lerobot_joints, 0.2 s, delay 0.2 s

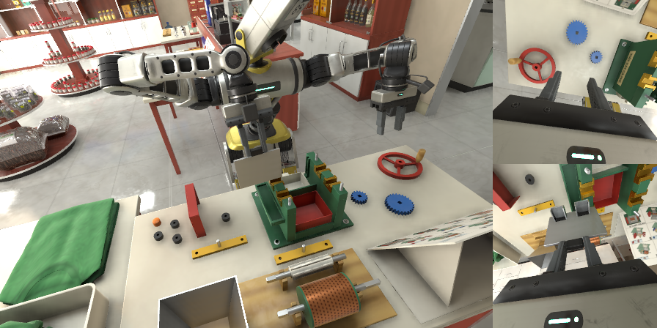R joints 130 38 -101 115 -74 82 -106, 406 -104 310, 34 5 -94, -4 100 4, 32. L joints 129 83 -108 129 -82 96 48, 344 327 233, 20 1 -98, 4 -100 0, 50. Torso joints 381. Base. Camera 885 -193 661, -77 10 -63, 21 97 -11
{"right_j1.pos": 130.1, "right_j2.pos": 37.7, "right_j3.pos": -100.6, "right_j4.pos": 115.0, "right_j5.pos": -74.2, "right_j6.pos": 82.1, "right_j7.pos": -106.1, "right_grip.pos": 29, "left_j1.pos": 128.7, "left_j2.pos": 83.1, "left_j3.pos": -107.6, "left_j4.pos": 128.5, "left_j5.pos": -82.2, "left_j6.pos": 95.5, "left_j7.pos": 47.5, "left_grip.pos": 46, "t1.pos": 381.5, "forward.pos": 0.0, "left.pos": 0.0, "turn_left.pos": 0.0}

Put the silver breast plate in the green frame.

{"right_j1.pos": 135.4, "right_j2.pos": 27.2, "right_j3.pos": -95.0, "right_j4.pos": 118.8, "right_j5.pos": -67.3, "right_j6.pos": 80.9, "right_j7.pos": -91.5, "right_grip.pos": 19, "left_j1.pos": 128.8, "left_j2.pos": 83.1, "left_j3.pos": -107.6, "left_j4.pos": 128.5, "left_j5.pos": -82.1, "left_j6.pos": 95.6, "left_j7.pos": 47.5, "left_grip.pos": 46, "t1.pos": 381.2, "forward.pos": -0.2, "left.pos": 0.0, "turn_left.pos": 0.0}
